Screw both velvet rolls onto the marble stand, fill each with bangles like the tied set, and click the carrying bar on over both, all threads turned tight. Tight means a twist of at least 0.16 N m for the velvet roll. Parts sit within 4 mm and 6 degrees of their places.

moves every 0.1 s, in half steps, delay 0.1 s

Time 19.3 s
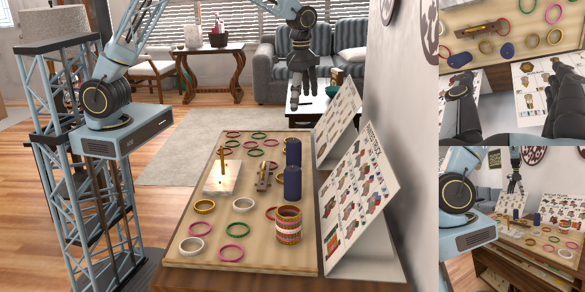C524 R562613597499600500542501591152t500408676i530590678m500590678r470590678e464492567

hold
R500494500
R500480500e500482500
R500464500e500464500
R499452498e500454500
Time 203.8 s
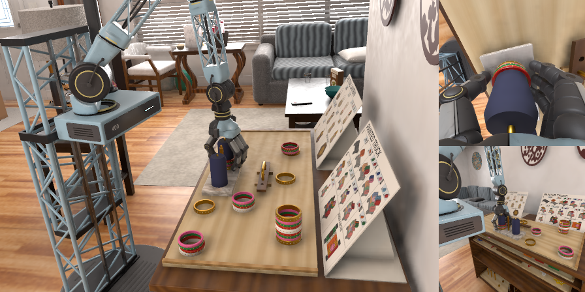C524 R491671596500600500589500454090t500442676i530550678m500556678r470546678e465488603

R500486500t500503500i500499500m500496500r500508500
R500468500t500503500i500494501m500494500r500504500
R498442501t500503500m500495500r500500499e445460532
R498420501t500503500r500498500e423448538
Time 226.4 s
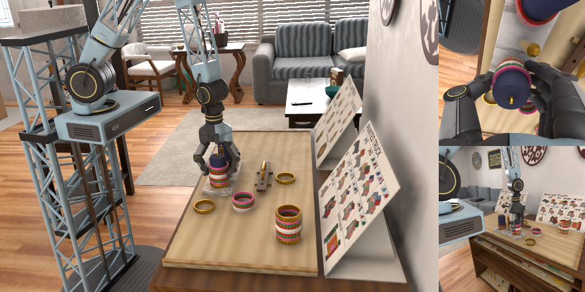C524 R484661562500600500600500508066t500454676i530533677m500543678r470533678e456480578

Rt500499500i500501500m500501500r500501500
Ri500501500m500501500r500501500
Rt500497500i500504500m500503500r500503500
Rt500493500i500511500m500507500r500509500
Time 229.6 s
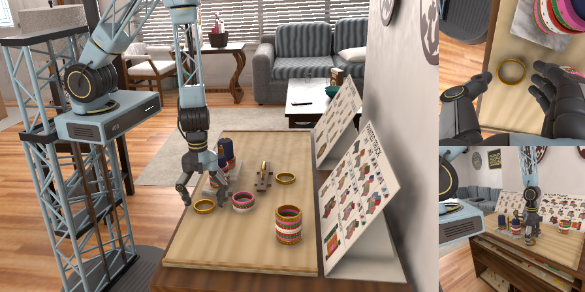C524 R471673531500600500600500507082t500446676i530551678m500552678r470551678e461490554

R500524500500500500500t500505500i500495500m500495500r500495500
R500514500t500509500i500491500m500492500r500492500
R500506500t500511500i500489500m500490500r500489500
Rt500505500i500495500m500495500r500495500
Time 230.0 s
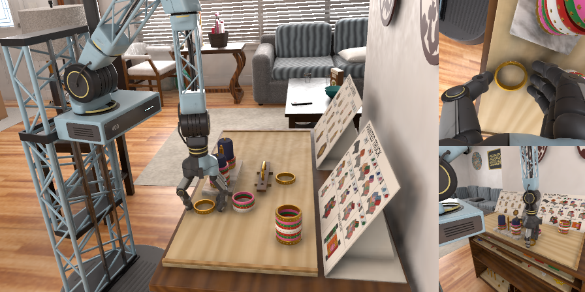C524 R471675531501600500600499507074t500450676i530546678m500548678r470544678e461492549

Rt500505500i500495500m500495500r500495500
Rt500505500i500495500m500495500r500495500
hold
Ri500495500r500495500
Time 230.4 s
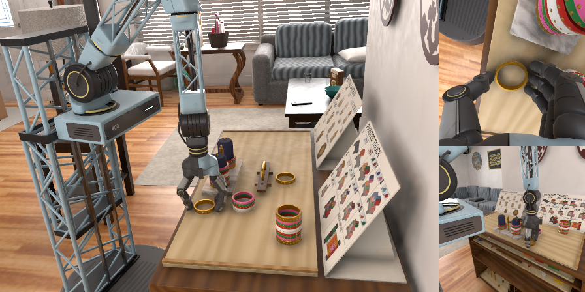C524 R471675531501600500600499507071t500451676i530543678m500546678r470539678e461492550

Ri500495500m500495500r500494500
Ri500495500
Ri500495500m500495500r500494500
Rt500501500i500495500m500495500r500494500
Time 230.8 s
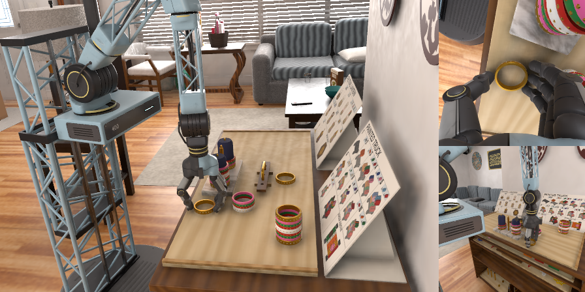C524 R471675531501600500600499507070t500451676i530542678m500545679r470533678e461492550

Rm500499500r500494500
Ri500494500r500494500
Rt500501500r500494500
Ri500494500r500493500
Rt500500499i500494499r500493499
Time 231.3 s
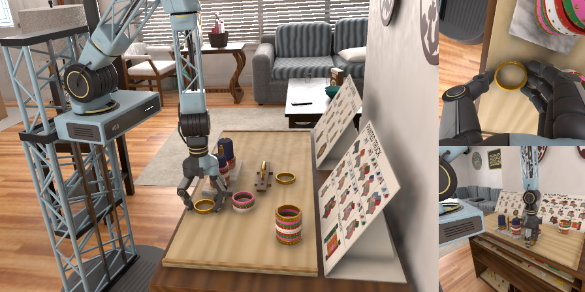C524 R472675531501600500600499507071t500450676i530539679m500544679r470532679e461492549

R496508500i500494500r500498499
Ri500494500r500498499
Ri500495500
hold
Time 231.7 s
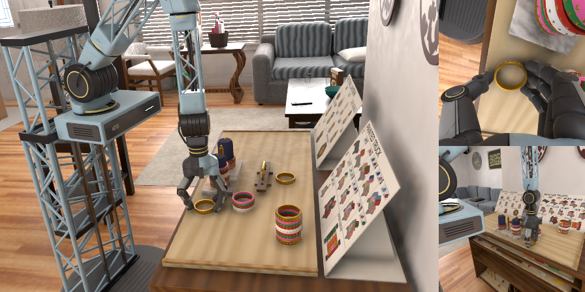C524 R472675531501600500600499507071t500450675i530535678m500544679r470531678e460492548

Rt500500501r500499500
Ri500494500
hold
hold
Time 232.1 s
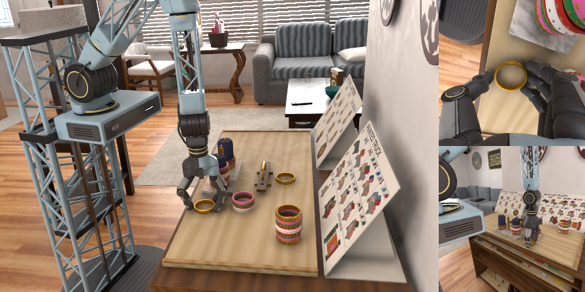C524 R472675531501600501600499507071t500450676i530535679m500544679r470531679e460492549

hold
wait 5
Rt500504499i500497499m500498499r500497499
Rt500510499i500494498m500495499r500494498
Rt500515498i500491498m500492499r500491498
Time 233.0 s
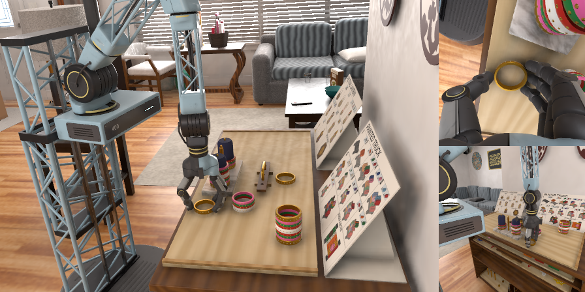C524 R472676531501600501600499507069t500451676i530535678m500543678r470530678e461492549

Rt500516498i500490498
Rm500491499r500490498
Rt500515498m500490499r500489498
hold
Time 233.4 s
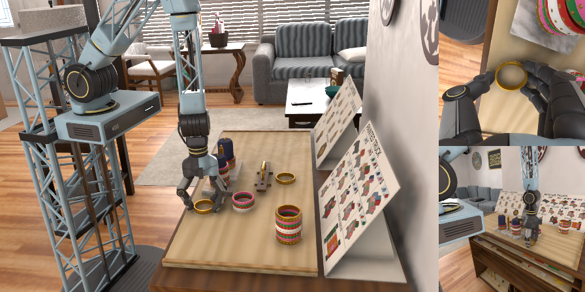C524 R471676531501600500600499507067t500453675i530529677m500543678r470530678e461492549

hold
R500498500
R500490500
R500478500
R498466501
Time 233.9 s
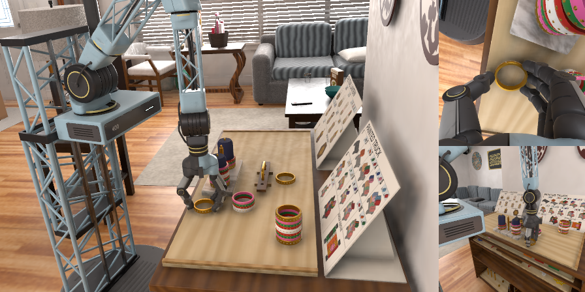C524 R471673531500600500600500507067t500453675i530529677m500542678r470530678e461491553

R500448504
R503432510
R508416518e459446592
R512408528e438440580
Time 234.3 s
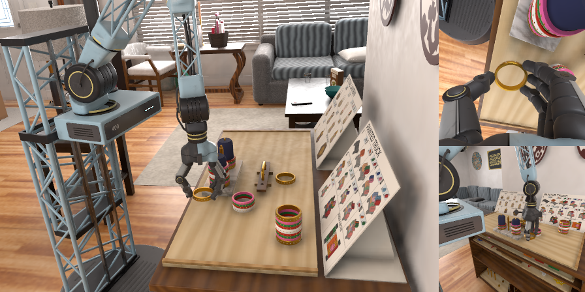C524 R472659533501600500600499507067t500453675i530529677m500542678r470530678e455481569

R516410539e427440569
R522418554e425448558
R529432569e431458548
R531446577e440468540
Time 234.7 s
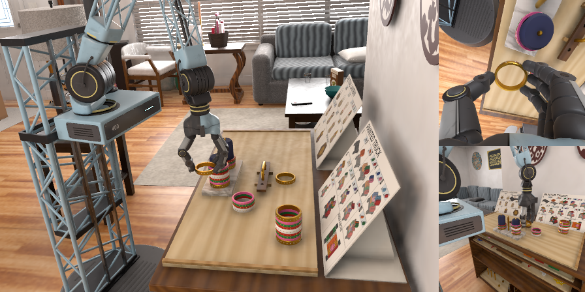C524 R477642544500600500600500507067t500453675i530529677m500542678r470530678e439469582

R532460579e458478539
R532474574e476488537
R524494560502498499500e498498529
R518510543e513506518
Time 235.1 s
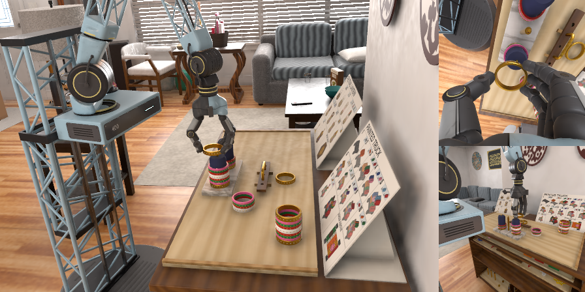C524 R483636559500600499600500508067t500453675i530529677m500542678r470530678e433466590

R510518522e519510505
R505516509e517510497
Re509504495
R500502500
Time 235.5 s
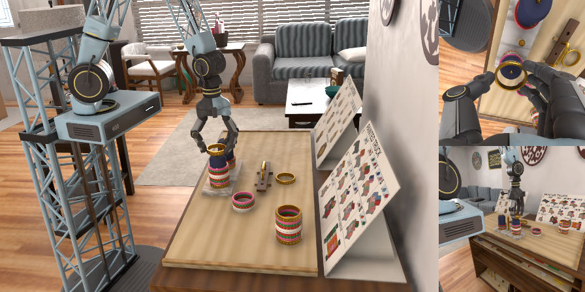C524 R484639562500600500600500508067t500453675i530529677m500542678r470530678e436468590

hold
hold
R499506498
R499514498
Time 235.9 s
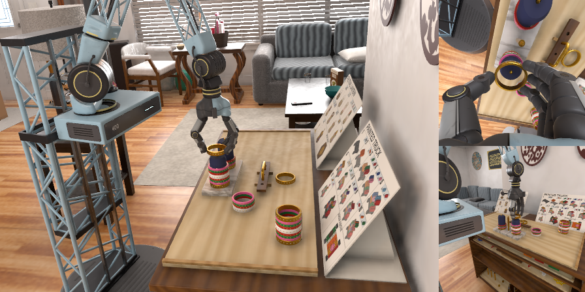C524 R484640562501600500600499508067t500453675i530529677m500542678r470530678e437468590

R502520499
R500522500
R500526500
R500528500
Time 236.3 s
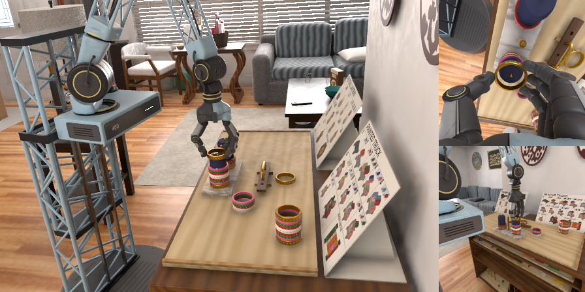C524 R484644562500600500600500508067t500453675i530529677m500542678r470530678e442470588

R500534500
R500536500
R499526498
R499514498500500500500t500511498m500493499r500492498
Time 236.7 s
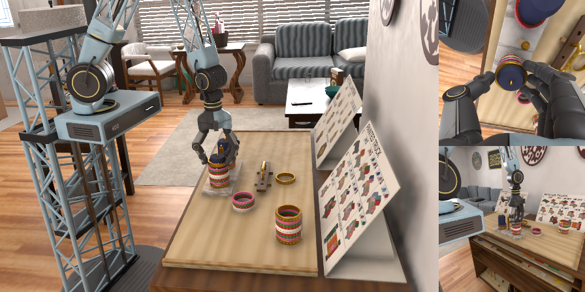C524 R484651562500600500600500508066t500453675i530529677m500542678r470530678e448474585

Rt500504500i500499500m500498500r500497500
R500502500t500499500i500501500m500501500r500501500
hold
Rt500499500i500501500m500501500r500501500
R500502500i500502500m500501500r500501500
Rt500497500i500504500m500503500r500503500
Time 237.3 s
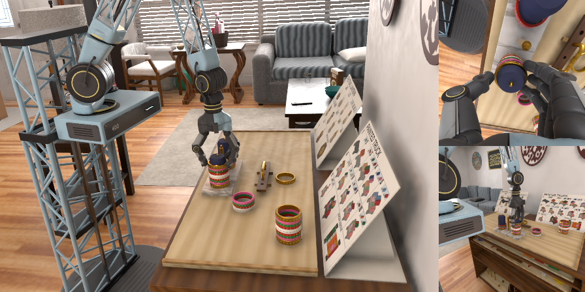C524 R484652562500600500600500508070t500451676i530530677m500544678r470531679e449475585

Rt500493500i500510500m500506500r500509499
Rt500489500i500516500m500509500r500516499
Rt500493500i500516501m500507500r500516500
Rt500497500m500503500r500512500
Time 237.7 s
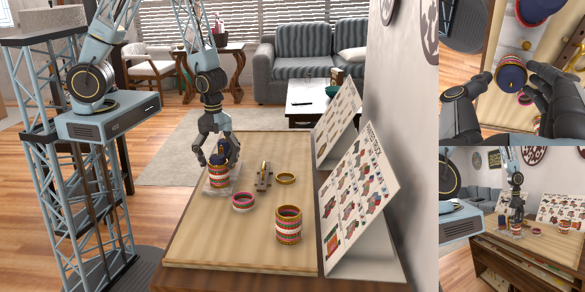C524 R484652562500600500600500508084t500444676i530542677m500551678r470542678e449475585

R500498500t500501500i500506500m500499500
R500484500t500503500
R500468500m500499500
R503448494t500504500i500501500
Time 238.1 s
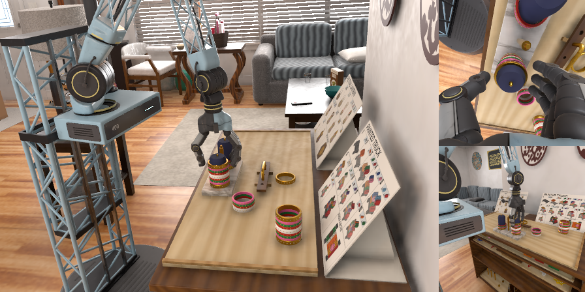C524 R484650562500600500600500508085t500443676i530550678m500551678r470551678e446473586

R510442482
R528480453
R544530428501502502500
R553560413499504503500
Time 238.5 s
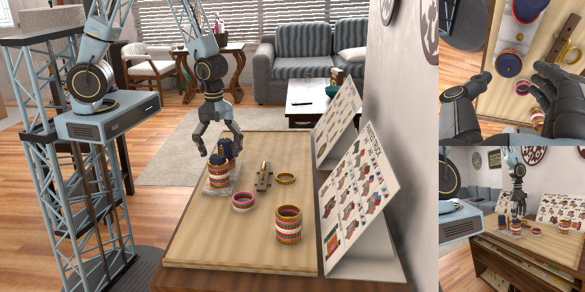C524 R488643555501600500600499508082t500446676i530551678m500551678r470551678e446473584

R552564414
R543560424499502498500e568558446
R541554432
R535544445
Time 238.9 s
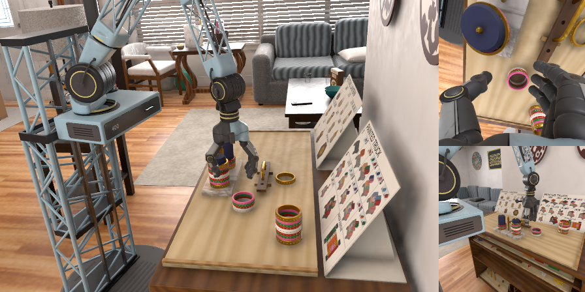C524 R498657538499600500600501506082t500446676i530551678m500551678r470551678e461485572

R526534457
R516522472
R509514483
R505506493
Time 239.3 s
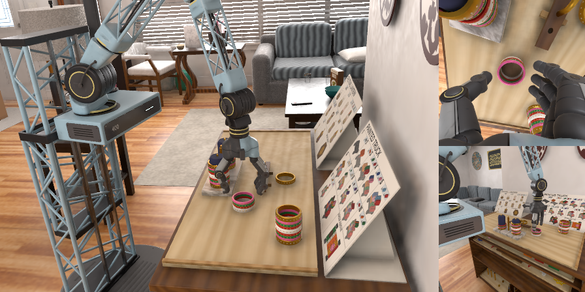C524 R503663530499600500600500506082t500446676i530551678m500551678r470551678e466491567

hold
R500498500
hold
hold
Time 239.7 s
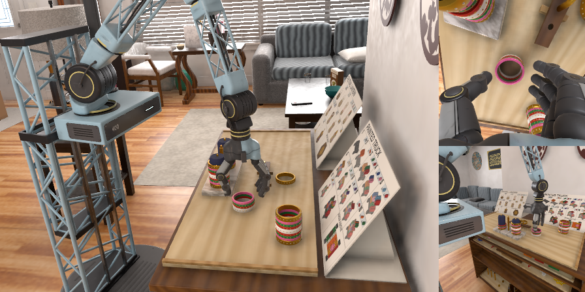C524 R504663529500600500600500506082t500446676i530551678m500551678r470551678e466491566

R500500500500502500500
R498504501
R497512502
R496528500
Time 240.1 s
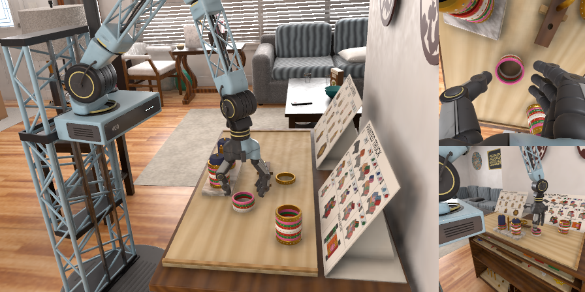C524 R504664529500600500600500505082t500446676i530551678m500551678r470551678e466491566

R497542499
R498548501
R501542502
R500532500t500504500i500496500m500497500r500496500
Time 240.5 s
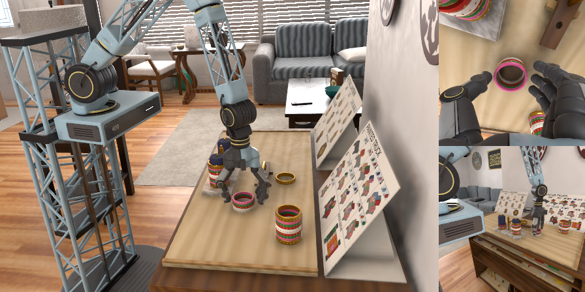C524 R503673530500600500600500505082t500446676i530551678m500551678r470551678e471497562

R499520498t500507500i500493500m500493500r500493500
R498510501t500510500i500490500m500490500r500490500
R497506499t500512500i500488500m500488500r500489500
R500506500t500505500i500495500m500495500r500495500
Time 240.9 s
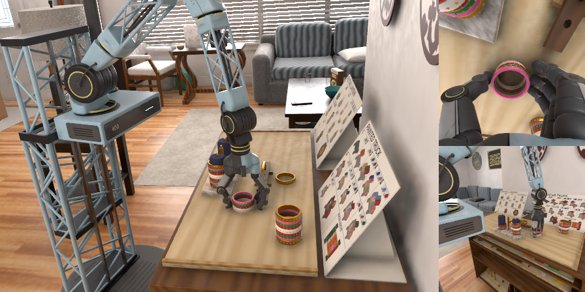C524 R503676530500600500600500505075t500450676i530545678m500548678r470544678e472499560

Rt500505500i500495500m500495500r500495500
Rt500505500i500495500m500495500r500495500
hold
Ri500495500r500495500
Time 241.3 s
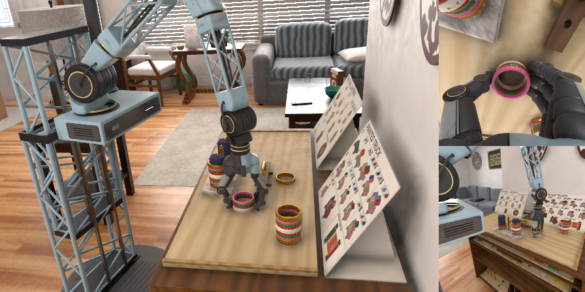C524 R503676530500600500600500505071t500452676i530538678m500546678r470537678e472499560

Ri500495500r500495500
Ri500495500r500495500
Ri500495500r500495500
Rt500501500i500495500m500499500r500495500
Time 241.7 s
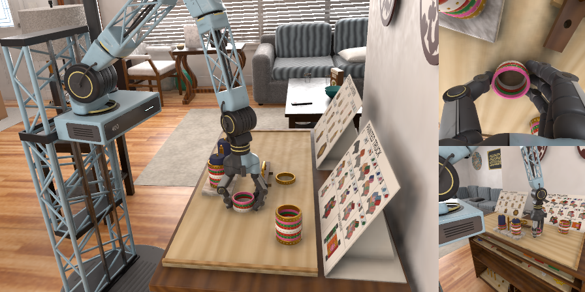C524 R503676530500600500600500505070t500452676i530533678m500545678r470533678e472499560

Ri500495500r500499500
Ri500495500m500501500
Rt500501500i500494500
hold
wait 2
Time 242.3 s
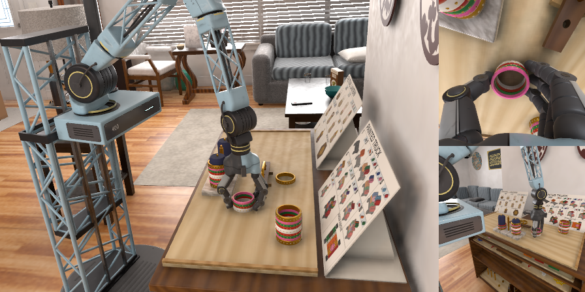C524 R504676530500600501600500505071t500451676i530533679m500546678r470532678e471499560

Ri500494500
hold
Rt500501500
Ri500493500
Ri500493499
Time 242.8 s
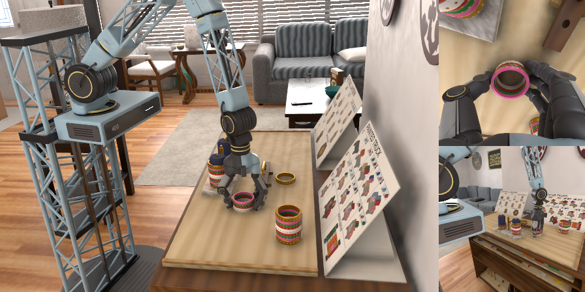C524 R504675530501600501600499505072t500451676i530532679m500546678r470532678e471499559

hold
Rt500501500i500493499
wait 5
Rt500505499i500495498m500497499r500497499
Rt500511499i500492498m500494499r500494499
Rt500516498i500490498m500492499r500492498
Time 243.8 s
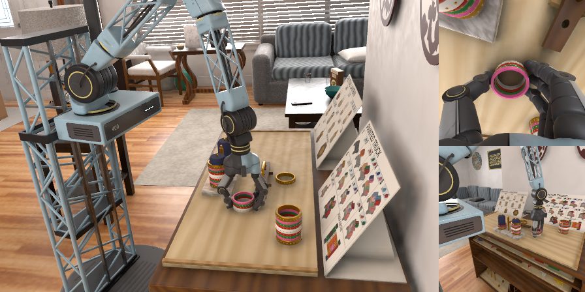C524 R503676530500600501600499505070t500452676i530531678m500545678r470532678e471499560

Rt500515498i500492498r500491498
Rt500516497i500491498m500493499r500491498
hold
hold
R498498501
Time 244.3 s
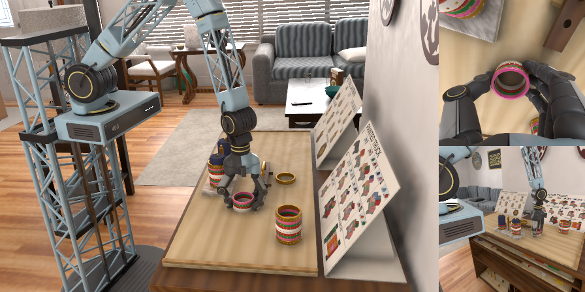C524 R503676530500600500600500505066t500453675i530529678m500543678r470531678e472499560

R498490501
R500476500
R500462500
R499442505
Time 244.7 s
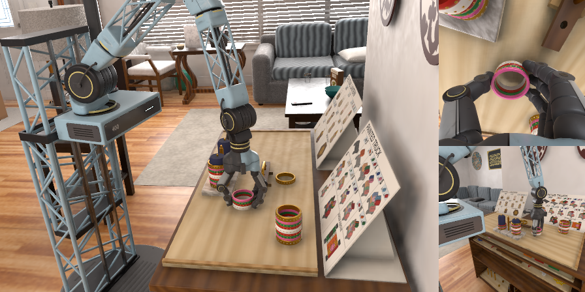C524 R503671530500600500600500505066t500454675i530529678m500543678r470531678e469496562

R497422511e460448547
R495406524e449438560
R493400539500498500500e437434567
R488406558
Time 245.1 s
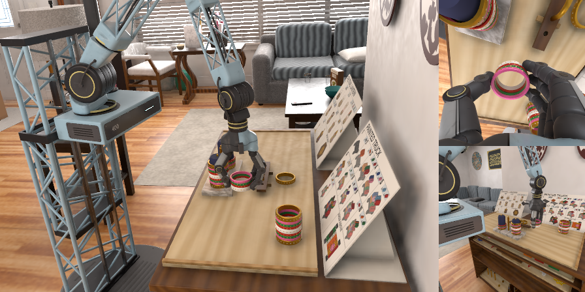C524 R502653534501600500600499506066t500454675i530529678m500543678r470531678e458483573

R487418577
R483438593
R480458604
R479476610501498502500
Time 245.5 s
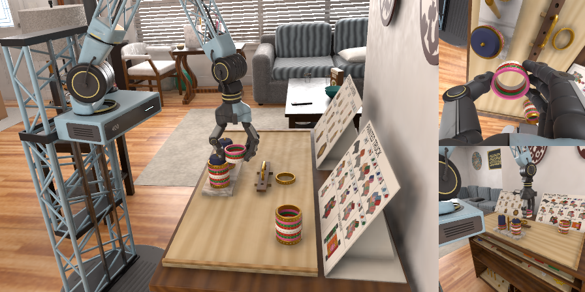C524 R499638553501600500600499506066t500454675i530529678m500543678r470531678e444472588

R481488613
R479494614
R479496614
R479496607e474492550
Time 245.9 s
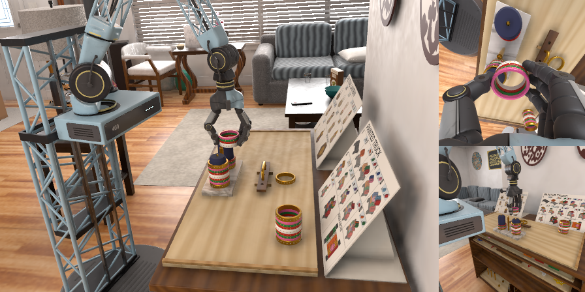C524 R495636577500600500600500507066t500454675i530529678m500543678r470531678e437469599

R481500594501498502500e478494545
R486504575e485498534
R489508557e495502524
R494512534e505504513
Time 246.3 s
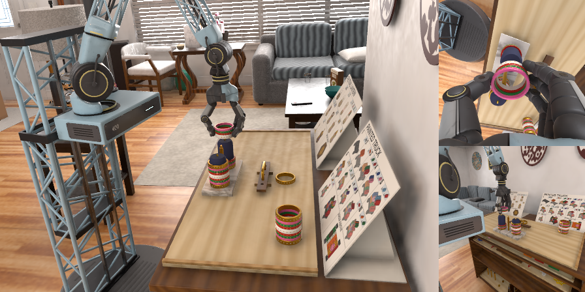C524 R491637594500600499600500508066t500454675i530529678m500543678r470531678e433468608

R497512515e510504506
R499508503e507504500
R499502498502500499500
R499500498
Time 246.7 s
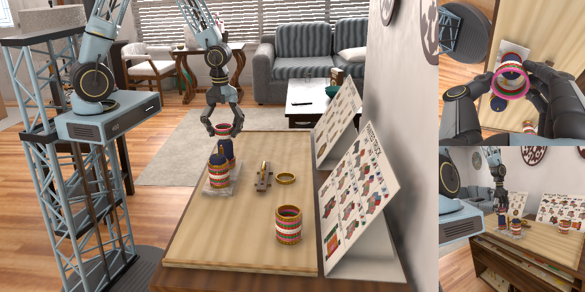C524 R491639596500600500600500508066t500454675i530529678m500543678r470531678e435469608

hold
R500502500
R501506502
R502512499
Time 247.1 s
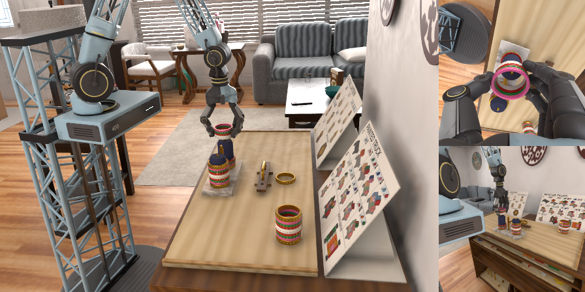C524 R491640596500600500600500508066t500454675i530529678m500543678r470531678e435469608

R502518499
R500522500
R500526500
R500528500
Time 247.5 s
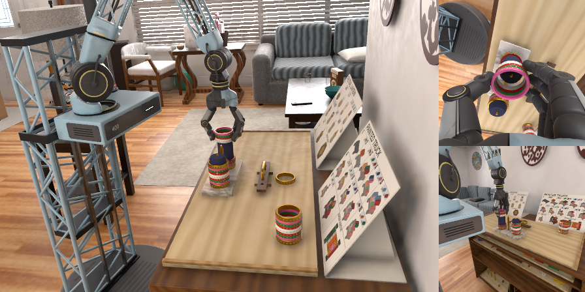C524 R491644596500600500600500508066t500454675i530529678m500543678r470531678e440472608

R500530500
R500532500
R499534498
R500536500t500515498i500493499m500492499r500491498
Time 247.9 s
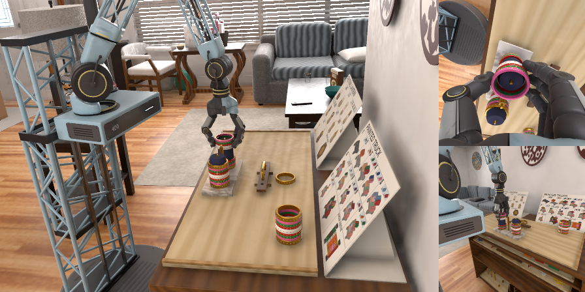C524 R491651597500600500600500508066t500454675i530529678m500543678r470531678e447475608

R499538498
R500538500
R500530500
R500518500
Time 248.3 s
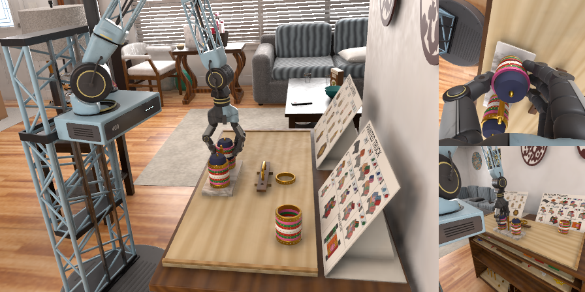C524 R491659596500600500600500508066t500454675i530529678m500543678r470531678e454480606

R500510500
R500508500t500511499i500495499m500494500r500493499
R499506498t500504500i500498500m500498500r500498500
R499504498t500499500i500501500m500501500r500501500
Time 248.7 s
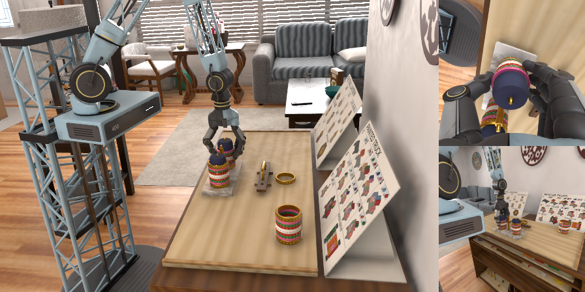C524 R491661596500600500600500508067t500453676i530529678m500543678r470531678e456482605

hold
Rt500499500i500501500m500501500r500501500
Ri500501500m500501500r500501500
Rt500497500i500503500m500503500r500503500
Rt500493500i500510500m500507500r500510500
